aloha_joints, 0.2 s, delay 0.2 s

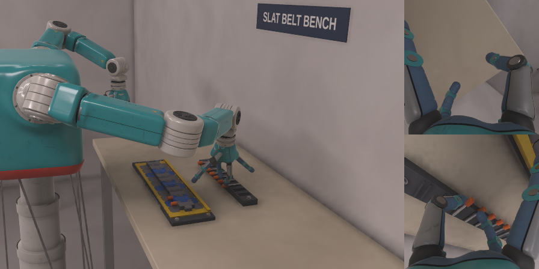R joints 68 40 -65 79 80 -77 -40, 543 -160 49, 7 17 -98, -1 99 17, 28, tips 0 -21 123, 96 0 108, 0 21 123, -97 0 108. L joints 77 99 -89 130 -89 68 -132, 326 399 106, 1 0 -100, -100 -1 -1, 62, tips 0 37 123, 97 0 108, 0 -38 123, -96 0 108. Torso joints 470. Base. Camera 8 -1377 586, 34 90 -29, 94 -35 3
[1.341, 1.723, -1.559, 2.274, -1.551, 1.188, -2.309, 0.49, 0.000, 0.037, 0.123, 0.097, 0.000, 0.108, 0.000, -0.038, 0.123, -0.096, 0.000, 0.108, 1.195, 0.697, -1.137, 1.379, 1.404, -1.350, -0.698, 0.22, 0.000, -0.021, 0.123, 0.096, 0.000, 0.108, 0.000, 0.021, 0.123, -0.097, 0.000, 0.108, 0.470, 0.000, 0.000, 0.000]

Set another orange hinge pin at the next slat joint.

[1.341, 1.723, -1.559, 2.273, -1.551, 1.188, -2.310, 0.49, 0.000, 0.038, 0.123, 0.097, 0.000, 0.109, 0.000, -0.038, 0.123, -0.097, 0.000, 0.108, 1.184, 0.690, -1.137, 1.365, 1.396, -1.332, -0.709, 0.22, 0.000, -0.020, 0.123, 0.096, 0.000, 0.108, 0.000, 0.020, 0.123, -0.097, 0.000, 0.108, 0.470, 0.000, 0.000, 0.000]
